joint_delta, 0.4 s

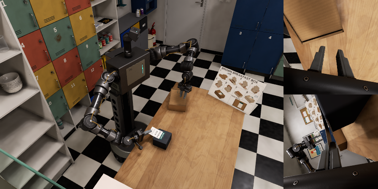R joints 59 62 -102 97 13 40 -21, 493 -225 90, 23 97 -11, -20 -6 -98, 0. L joints 113 32 -115 112 -64 15 80, 495 195 181, 0 -13 -99, 100 0 0, 26. Torso joints 760. Base. Camera 1176 -962 1305, -55 54 -64, 72 70 -3

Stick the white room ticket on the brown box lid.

R573591506632433456544500 L500500500499500500500500 B500500500
